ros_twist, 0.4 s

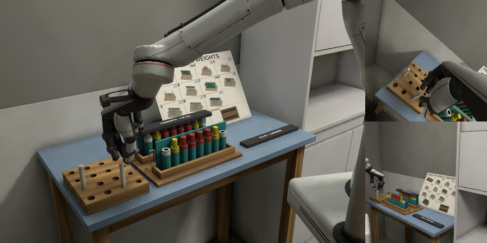R 282 606 932, 1 -1 -100, 87 49 0, 17, tips 22 48 176, 34 85 178, 9 86 178, -14 57 94, -30 56 85. Base. Camera -548 593 1357, 91 -16 -38, -18 -98 -1

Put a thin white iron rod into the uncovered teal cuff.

twist: {linear: {x: -0.004, y: 0.006, z: -0.043}, angular: {x: 0.00, y: 0.01, z: 0.00}}
gripper: {position: 0.017}
thumb: {thumb_x: 0.000, thumb_y: 0.000, thumb_z: 0.000}
index: {index_x: 0.000, index_y: 0.000, index_z: 0.000}
middle: {middle_x: 0.000, middle_y: 0.000, middle_z: 0.000}
ring: {ring_x: 0.000, ring_y: 0.000, ring_z: 0.000}
little: {little_x: 0.000, little_y: 0.000, little_z: 0.000}
cmd_vel: {linear: {x: 0.000, y: 0.000}, angular: {z: 0.000}}
